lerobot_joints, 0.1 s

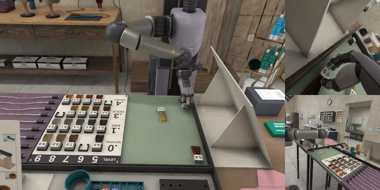R joints 103 44 66 135 -127 -72 92, 395 -32 889, -9 -2 -100, 99 14 -10, 31, tips 13 18 105, 20 61 105, 5 61 105, -8 34 55. Torso joints 751. Base. Camera 1108 -225 1433, -82 0 -58, -1 100 1
{"j1.pos": 102.6, "j2.pos": 43.7, "j3.pos": 66.4, "j4.pos": 134.7, "j5.pos": -127.0, "j6.pos": -71.6, "j7.pos": 92.1, "grip.pos": 38, "thumb_x.pos": 13.0, "thumb_y.pos": 17.7, "thumb_z.pos": 104.6, "index_x.pos": 20.3, "index_y.pos": 61.1, "index_z.pos": 105.3, "middle_x.pos": 5.0, "middle_y.pos": 60.8, "middle_z.pos": 104.8, "ring_x.pos": -8.1, "ring_y.pos": 33.7, "ring_z.pos": 55.2, "t1.pos": 751.4, "forward.pos": 0.0, "left.pos": 0.0, "turn_left.pos": 0.0}

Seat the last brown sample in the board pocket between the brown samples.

{"j1.pos": 101.5, "j2.pos": 43.3, "j3.pos": 65.4, "j4.pos": 134.2, "j5.pos": -128.9, "j6.pos": -71.1, "j7.pos": 92.8, "grip.pos": 27, "thumb_x.pos": 13.0, "thumb_y.pos": 22.1, "thumb_z.pos": 104.6, "index_x.pos": 20.3, "index_y.pos": 56.7, "index_z.pos": 105.3, "middle_x.pos": 5.0, "middle_y.pos": 57.4, "middle_z.pos": 104.8, "ring_x.pos": -8.1, "ring_y.pos": 33.7, "ring_z.pos": 55.1, "t1.pos": 751.4, "forward.pos": 0.1, "left.pos": -0.1, "turn_left.pos": 0.0}
